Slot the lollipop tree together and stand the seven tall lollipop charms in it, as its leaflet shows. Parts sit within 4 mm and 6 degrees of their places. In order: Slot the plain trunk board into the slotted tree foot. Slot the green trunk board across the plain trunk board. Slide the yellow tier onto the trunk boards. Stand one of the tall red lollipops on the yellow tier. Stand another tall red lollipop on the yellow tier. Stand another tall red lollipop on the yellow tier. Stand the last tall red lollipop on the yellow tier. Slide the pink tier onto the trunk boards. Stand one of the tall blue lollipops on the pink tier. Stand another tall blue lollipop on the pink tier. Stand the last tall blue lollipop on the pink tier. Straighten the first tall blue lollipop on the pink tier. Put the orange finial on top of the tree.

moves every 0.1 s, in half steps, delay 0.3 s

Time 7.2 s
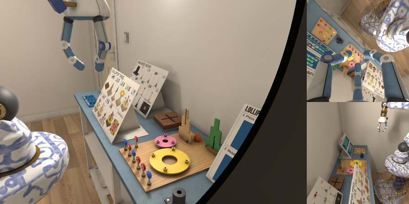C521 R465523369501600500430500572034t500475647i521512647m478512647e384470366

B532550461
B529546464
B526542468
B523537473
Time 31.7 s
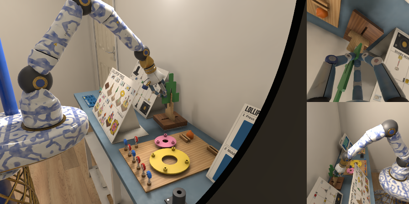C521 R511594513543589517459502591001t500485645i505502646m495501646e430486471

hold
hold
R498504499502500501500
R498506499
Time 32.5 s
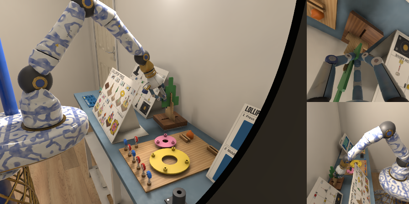C521 R511598513542589518459501591001t500485645i505502646m495501646e432487472

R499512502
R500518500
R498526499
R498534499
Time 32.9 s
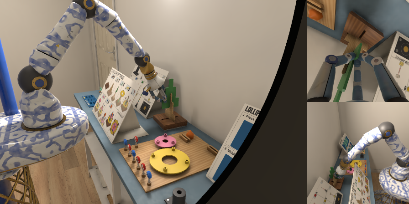C521 R511601513542589519458501591001t500485645i505502646m495501646e434488471

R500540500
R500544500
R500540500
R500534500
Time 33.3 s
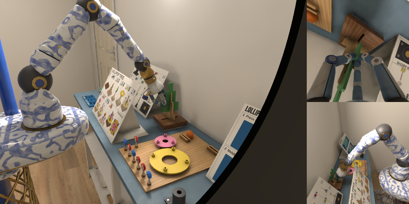C521 R511606513542589519458501591001t500485645i505502646m495501646e436491473

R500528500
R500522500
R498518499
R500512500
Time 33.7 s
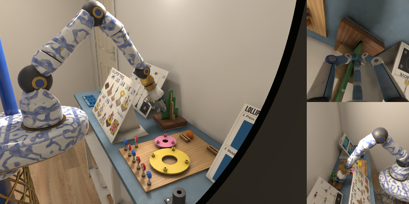C521 R511615513542589519458501591001t500485645i505502646m495501646e440495476

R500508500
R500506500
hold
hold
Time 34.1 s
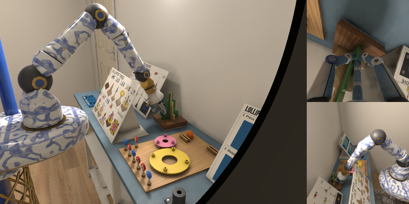C521 R511619513542589519458501591001t500485645i505502646m495501646e441498478

Rt500509495i486493491m514493491
Rt500501500i499500500m501500500
Rt500499500i501500500m499500500
Rt500499500i501501500m499501500
Rt500498499i501501499m499501499
Rt500498499i502501499m498501499
Rt500498499
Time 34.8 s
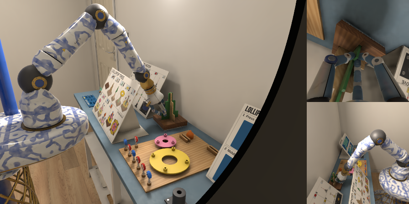C521 R511619513542589519458501591004t500483646i507503647m494502647e442498478

Rt500499500
Rt500499501i505503501m495503501
Ri506504501m493505501
Rt500501501i505504501
Rt500502501
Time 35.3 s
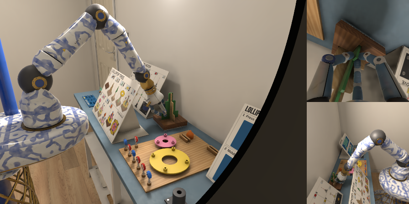C521 R511620513542589519458501591010t500480645i509504646m492503645e442498478

Rt500503501
R494490498t500500501i502502500m498502500
R485472494
R480458492t500495500i505503500m495503500
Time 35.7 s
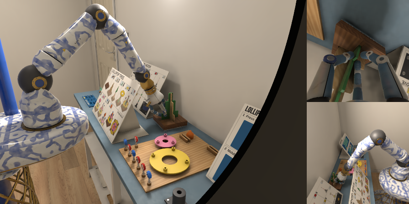C521 R511620513542589519458501591019t500481646i514508647m485508646e442498478

R478450491
R487448495
R500444504
R514430514e475476488
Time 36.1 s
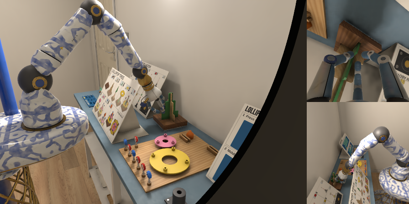C521 R507613511542589519458501591025t500479647i517510647m482510646e438494476

R525408518
R529404507499502502500
R533420483
R531446450502508507500
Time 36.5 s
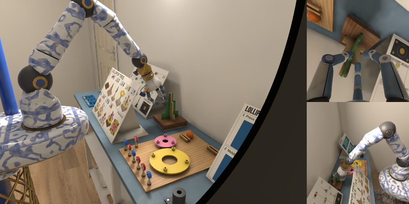C521 R508599513542589519458501591030t500477647i520511647m480511646e432487472

R526464413503516514500
R518482384503522519500
R506504371502526522500
R496522369501530524500
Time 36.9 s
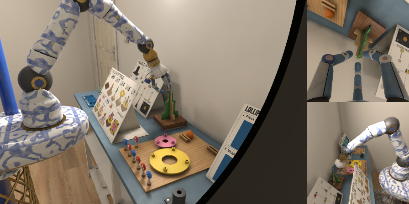C521 R515584507540590517462499593030t500477647i520511647m480511646e430482465

R491532370501532526500
R489534371499532525500
R489538369497534525500e528516477
R490542373497534525500e536522480
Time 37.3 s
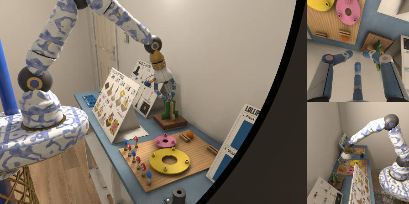C521 R516586479527595512483492598030t500477647i520511647m480511646e433480454

R491544376496532522500
R492548372495530519500
R493550377493526517500
R494546390493520512500
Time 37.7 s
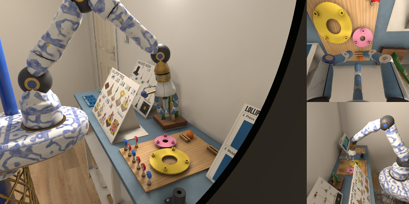C521 R513593454514599506506493600030t500477647i520511647m480511646e439483447

R495542408494514509500
R496542417
R495550421
R496552434
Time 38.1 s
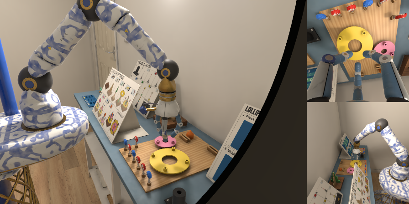C521 R512605425501600501527499596030t500477647i520511647m480511646e448490440

R498544461
R498530484
R500512496
R500502500500502500500
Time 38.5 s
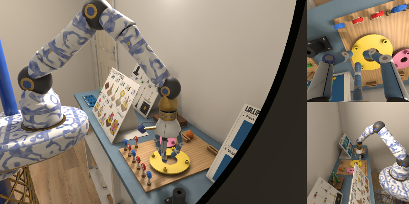C521 R511615410500600500529500596030t500477647i520511647m480511646e455497432

hold
hold
hold
R499504502
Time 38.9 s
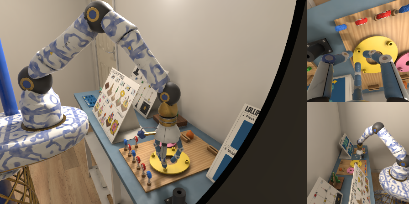C521 R511618409500600500529500596030t500477647i520511647m480511646e456499430

R499510504500502500500
R499516504
R497520501t500503500i498499500m502499500
R498526499t500505498i494497497m505497498
R500528500t500502500i498499500m502499500
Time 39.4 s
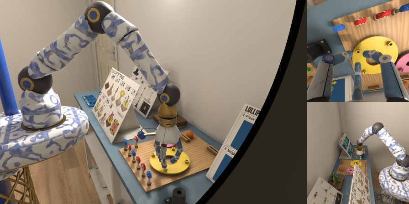C521 R511620409500600500530500595030t500477647i520511647m480511646e457499430

R502522501
R500516500
hold
R500502500
